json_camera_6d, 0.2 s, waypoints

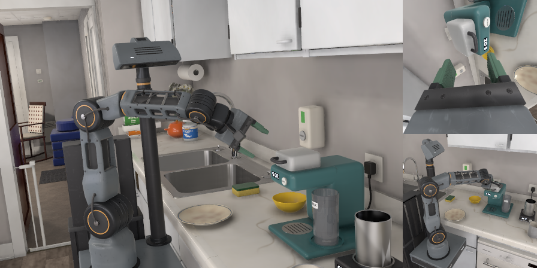R 150 22 1217, 80 50 33, -52 85 -3, 66. Camera 550, -7 -98 -18
{"arm": {"position": [0.150, 0.022, 1.217], "rotation": [0.301, 0.149, -0.942, -0.519, 0.854, -0.031], "gripper": 0.066}}

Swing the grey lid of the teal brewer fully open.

{"arm": {"position": [0.154, 0.027, 1.219], "rotation": [0.302, 0.145, -0.942, -0.503, 0.864, -0.029], "gripper": 0.066}}
